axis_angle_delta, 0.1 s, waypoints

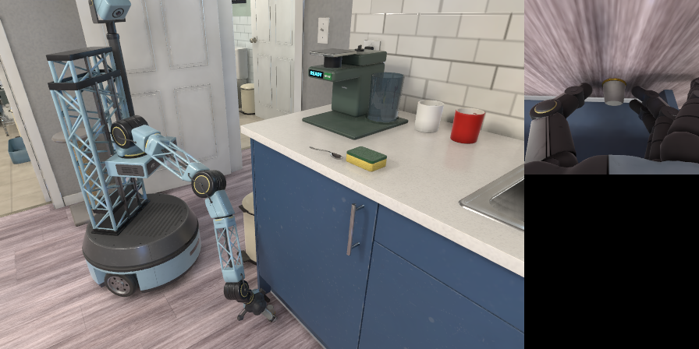R 759 -274 26, 40 40 -82, -70 71 1, 70, tips 0 -46 176, 30 126 155, 0 46 178, -30 47 178. Camera 988 -1391 1319, -18 88 -45, 98 19 -3

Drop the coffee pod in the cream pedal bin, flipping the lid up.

position: 0.2 0.4 -0.2; rotation: 0.43 -0.74 0.52 0.4; gripper: 6.9; thumb: 0.0 0.0 0.0; index: 0.0 0.0 -0.1; middle: 0.0 0.0 0.0; ring: 0.0 -0.1 0.0
